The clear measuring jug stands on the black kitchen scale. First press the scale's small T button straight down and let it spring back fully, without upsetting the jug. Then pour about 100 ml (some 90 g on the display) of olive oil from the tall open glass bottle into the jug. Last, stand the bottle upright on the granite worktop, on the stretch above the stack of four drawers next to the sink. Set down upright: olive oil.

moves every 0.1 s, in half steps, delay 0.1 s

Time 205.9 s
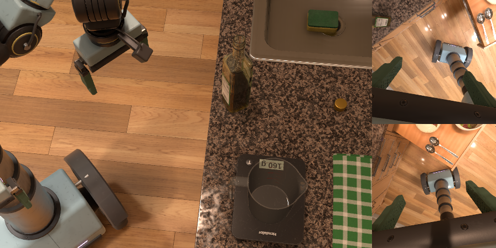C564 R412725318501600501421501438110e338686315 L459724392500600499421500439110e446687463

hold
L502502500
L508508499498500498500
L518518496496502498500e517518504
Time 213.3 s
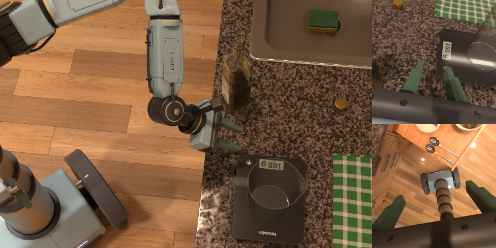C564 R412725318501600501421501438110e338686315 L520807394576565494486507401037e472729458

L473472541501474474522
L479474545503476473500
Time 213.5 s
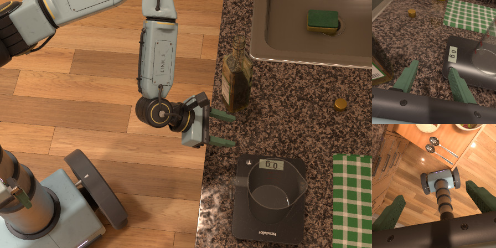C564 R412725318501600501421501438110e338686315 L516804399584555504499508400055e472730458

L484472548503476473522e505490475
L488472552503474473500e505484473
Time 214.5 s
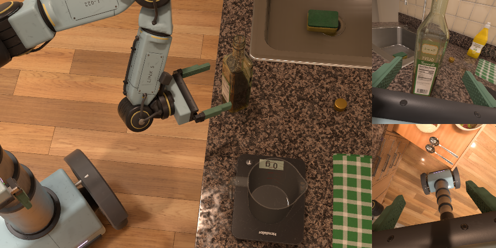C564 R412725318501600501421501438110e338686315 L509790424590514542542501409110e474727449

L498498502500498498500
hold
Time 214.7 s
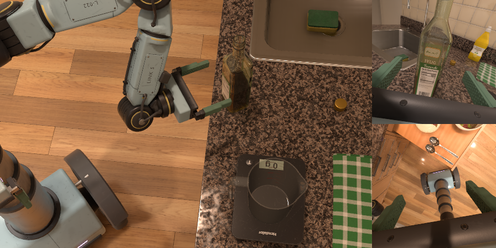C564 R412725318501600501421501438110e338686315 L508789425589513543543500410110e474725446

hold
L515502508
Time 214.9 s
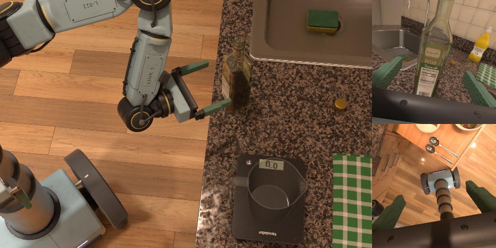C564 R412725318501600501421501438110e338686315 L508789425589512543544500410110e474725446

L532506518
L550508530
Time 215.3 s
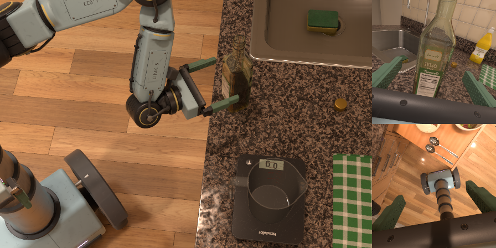C564 R412725318501600501421501438110e338686315 L514790428589512543544500410110e473725450

L550506528
L534504518
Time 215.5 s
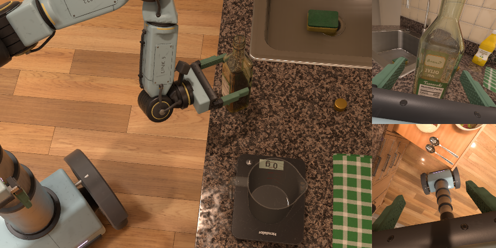C564 R412725319501600501421501438110e338686315 L521791432589512543544500410094e472724452

L522504512
L511502505
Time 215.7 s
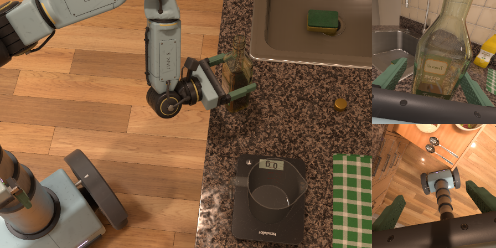C564 R412725318501600501421501438110e338686315 L525792435589512543544500410094e472725454

hold
L500500500
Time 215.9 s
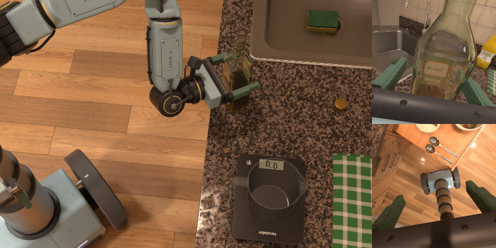C564 R412725318501600501421501438110e338686315 L526792435589512543544500410094e472725454

L498500500500500500460
L500500500500500500460
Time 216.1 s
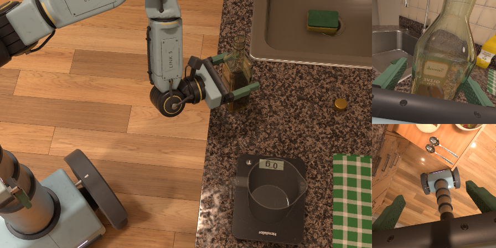C564 R412725318501600501421501438110e338686315 L526792435589512543544500410094e472725455

L500500500500500500460
L500500500500500500460
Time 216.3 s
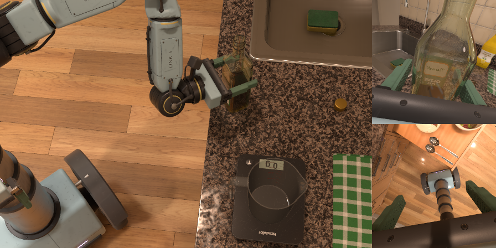C564 R412725318501600501421501438110e338686315 L526792435589512543544500410069e472725455

L498500500500500500490
L500500500500500500490
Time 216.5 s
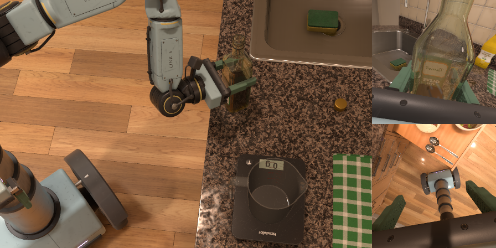C564 R412725318501600501421501438110e338686315 L526792435589512543544500410062e472725455

L500500500500500500490
hold
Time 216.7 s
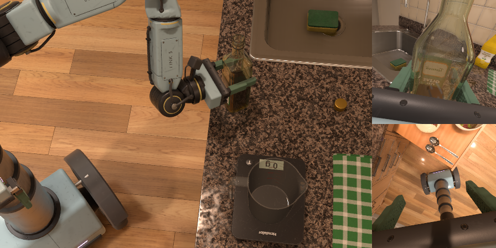C564 R412725318501600501421501438110e338686315 L526792435589512543544500410062e472725455

hold
hold
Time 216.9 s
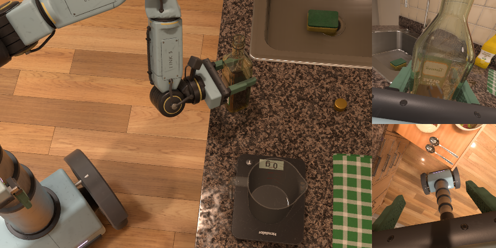C564 R412725318501600501421501438110e338686315 L526792435589512543544500410062e472725455

hold
L500490500
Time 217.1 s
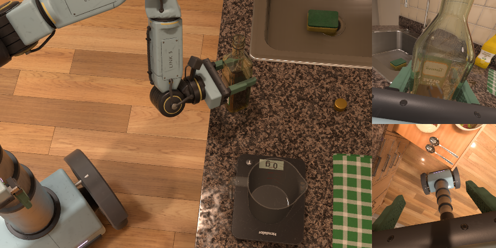C564 R412725318501600501421501438110e338686315 L526792435589512543544500410061e472725455

L500480498502500502500
L503468492506504503500e492470499
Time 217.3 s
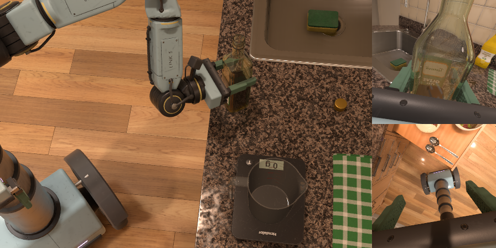C564 R412725318501600501421501438110e338686315 L526792435589512543544500410061e472725455

L504464485513508505500
L509468477519512508500
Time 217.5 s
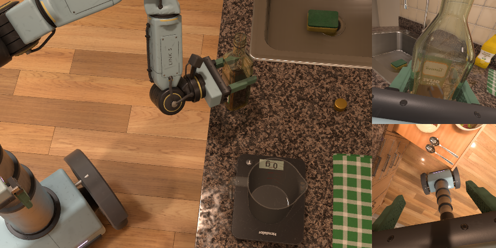C564 R412725318501600501421501438110e338686315 L527789435590513543543503410061e471722455

L513478470523514511500
L514488466528516515500
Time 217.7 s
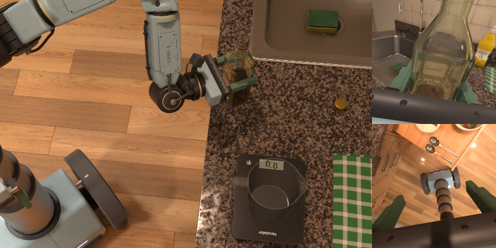C564 R412725318501600501421501438110e338686315 L527786432591513539538510408061e470718454

L514494464530518515500e500474462
L512498464530518515500e499474460
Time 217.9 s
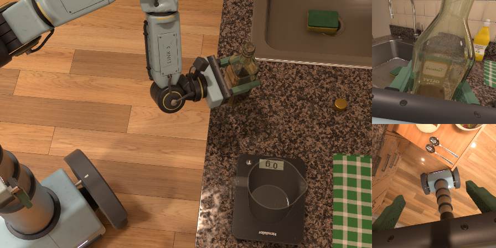C564 R412725318501600501421501438110e338686315 L529785429592514535532521408061e470715451

L512498464530518517500e496474462
L512498464530518517500
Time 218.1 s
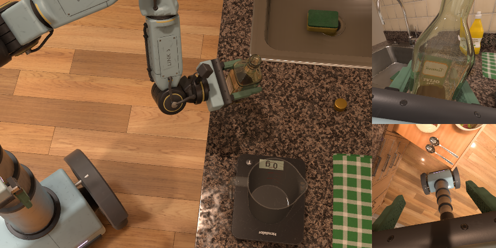C564 R412725318501600501421501438110e338685315 L531785425594515531524533409061e470713446

L514496464530518515500
L512498464530518517500
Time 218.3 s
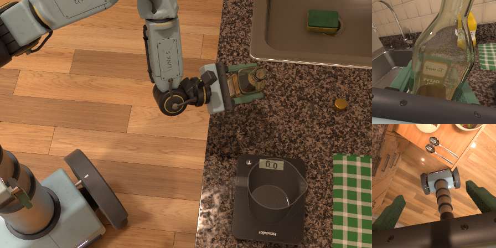C564 R412725318501600501421501438110e338686315 L532785421595518526516545412061e469710443

L512500464530518517500e497490492
L512498464530518517500e498496504
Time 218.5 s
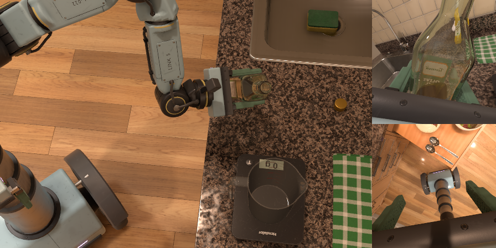C564 R412725318501600501421501438110e338686315 L534785418595520522507555417061e469708439

L512498466530518517500e497496508
L512498466530520515500e495492495
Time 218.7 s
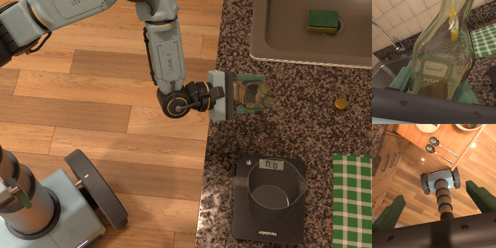C564 R412725318501600501421501438110e338685315 L535785414595524518498564423061e469708440

L512498464530520515500e495490493
L510498465532518516500e497494494
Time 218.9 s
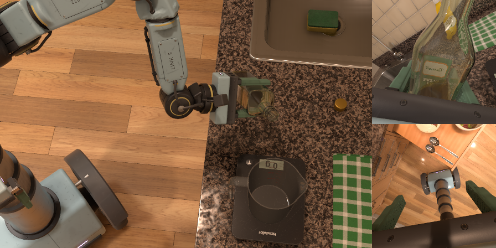C564 R412725318501600501421501438110e338686315 L536785410595528514489572431061e468707440

L510498465532518516500e498498500
L510500467530518517500e500498498
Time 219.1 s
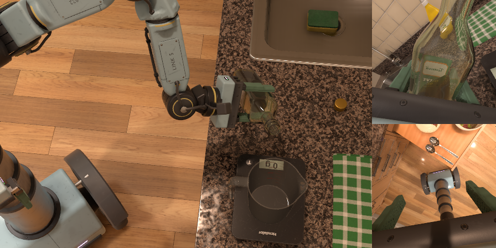C564 R412725318501600501421501438110e338686315 L538785406594531511481578441061e468707439

L512500466530518515500e500498496
L508498469528516515500e500500498
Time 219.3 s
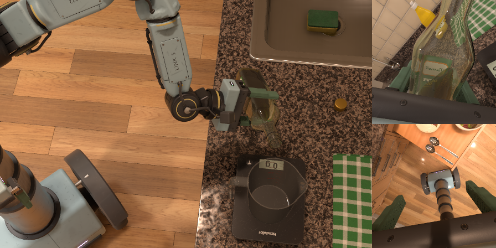C564 R412725318501600501421501438110e338686315 L539785403593536508472583451061e468707439

L507498475524514513500e500502500
L504498483517510508500e502504502
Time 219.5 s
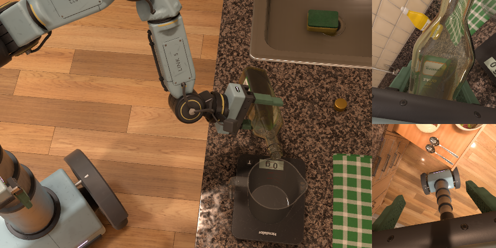C564 R412725318501600501421501438110e338686315 L540786399591540507465586462061e468707439

L503498490513508505500e502504502
Le500502502
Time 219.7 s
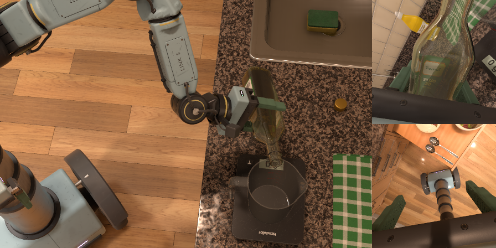C564 R412725318501600501421501438110e338686315 L541785397590543505461587469061e468707439

hold
hold
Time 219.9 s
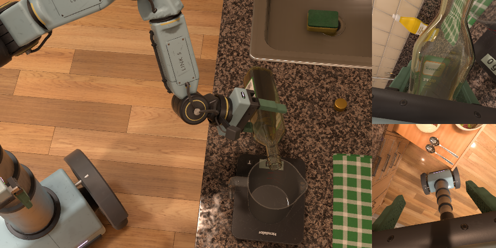C564 R412725318501600501421501438110e338686315 L541786396590543505459587472061e468708440

hold
L498498500504500502500
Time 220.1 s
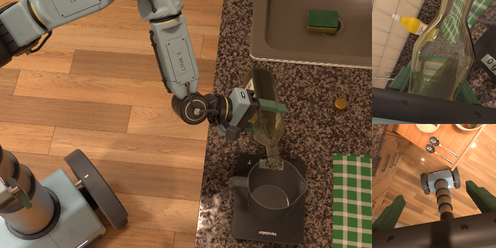C564 R412725318501600501421501438110e338686315 L541786396590544505459587472061e468708440

hold
L498492502508500501500
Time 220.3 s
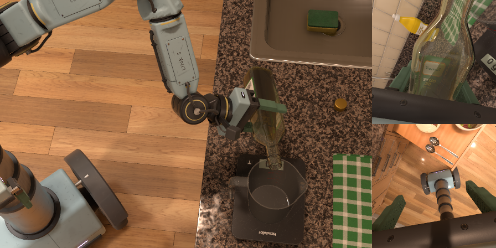C564 R412725318501600501421501438110e338686315 L541786396590544505459587472061e468708439

L499488506516500500500
L499480506524500501500e497490488
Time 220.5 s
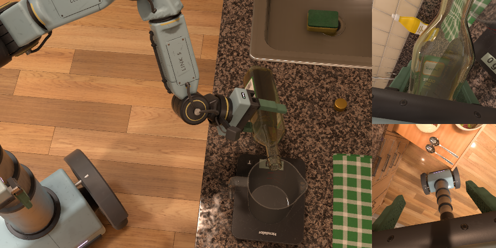C564 R412725318501600501421501438110e338686315 L541785397590544506459587474061e468707439

L499478506528500501500e498494496
L499478506526500501500e500498500
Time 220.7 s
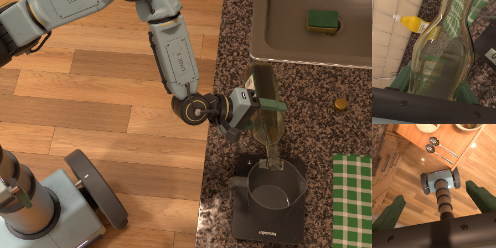C564 R412725318501600501421501438110e338686315 L541784397590544508459589479061e468706438

L497480506524500501500e500502504
L498480504520500502500e500502502
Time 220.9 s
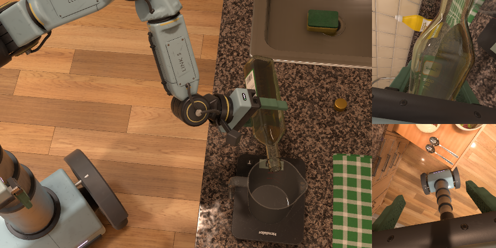C564 R412725318501600501421501438110e338686315 L541782398589543514458590490061e468706438

L498482502518500502500
L498486500514500500500e500500500
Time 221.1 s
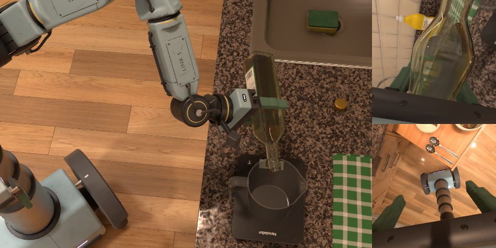C564 R412725318501600501421501438110e338686315 L541780399589542517458591497061e468706438

L498488500510500499500e503506506
hold
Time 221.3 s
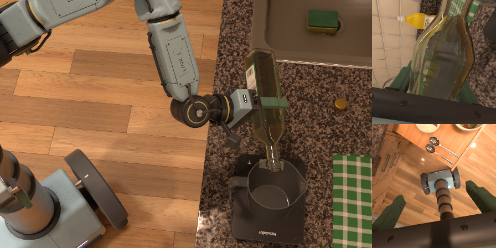C564 R412725318501600501421501438110e338686315 L541779399589542519457590501061e468706438

hold
hold
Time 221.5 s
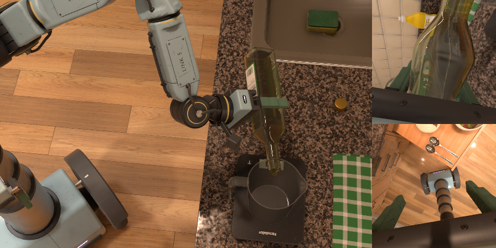C564 R412725318501600501421501438110e338686315 L541778399589541520458590504061e468706438

hold
hold
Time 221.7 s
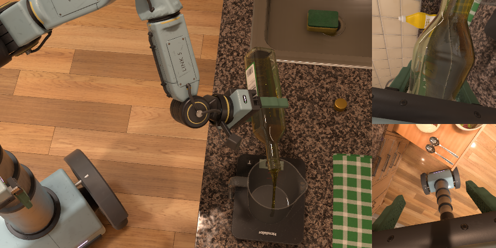C564 R412725318501600501421501438110e338686315 L541778399589541520458591504061e468706438

hold
hold
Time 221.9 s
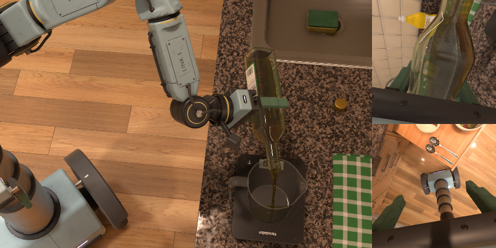C564 R412725318501600501421501438110e338686315 L541778399589541520458591503061e468706438

hold
hold
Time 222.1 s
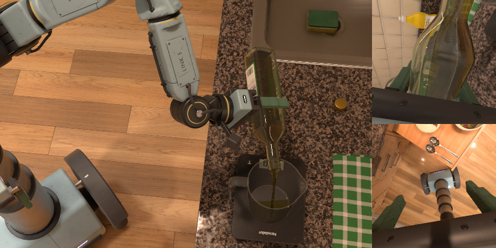C564 R412725318501600501421501438110e338686315 L541778399589541520458591503061e468706438

hold
hold
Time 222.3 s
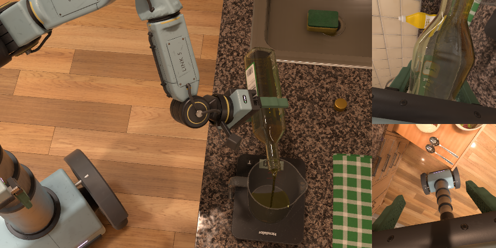C564 R412725318501600501421501438110e338686315 L541778399589541520458591503061e468706438

hold
hold
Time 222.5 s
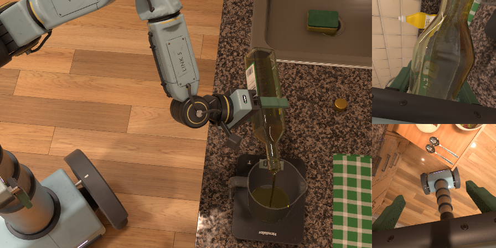C564 R412725318501600501421501438110e338686315 L541778399589541520458591503061e468706438

hold
hold
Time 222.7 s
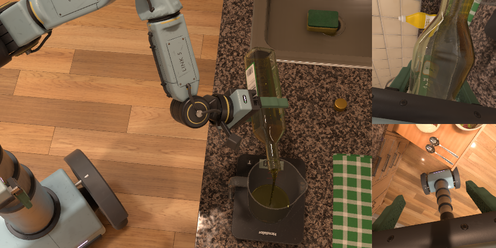C564 R412725318501600501421501438110e338686315 L541778399589541520458591503061e468706438

hold
hold
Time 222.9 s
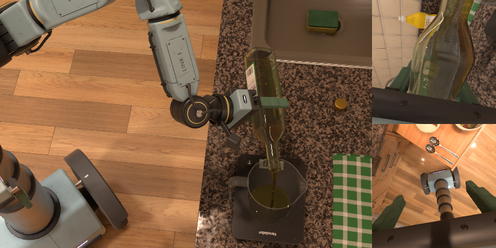C564 R412725318501600501421501438110e338686315 L541778399589541520458591503061e468706438

hold
hold
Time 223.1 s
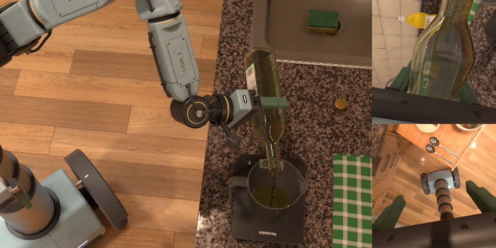C564 R412725318501600501421501438110e338686315 L541778399589541520458591503061e468706438

hold
hold
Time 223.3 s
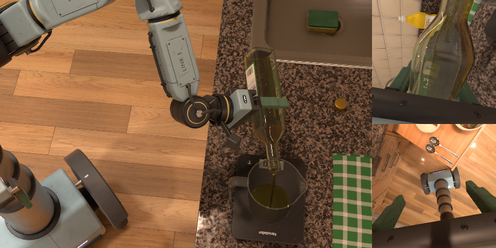C564 R412725318501600501421501438110e338686315 L541778399589541520458591503061e468706438

hold
hold
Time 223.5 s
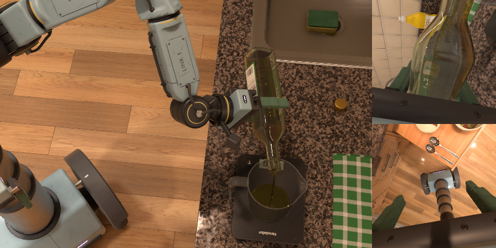C564 R412725318501600501421501438110e338686315 L541778399589541520458591503061e468706438

hold
hold
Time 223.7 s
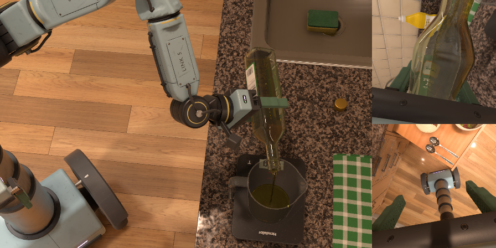C564 R412725318501600501421501438110e338686315 L541778399589541520458591503061e468706438

hold
hold
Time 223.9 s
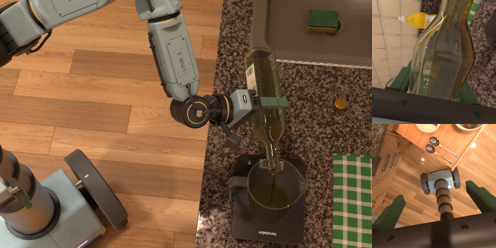C564 R412725318501600501421501438110e338686315 L541778399589541520458591503061e468706438

hold
hold
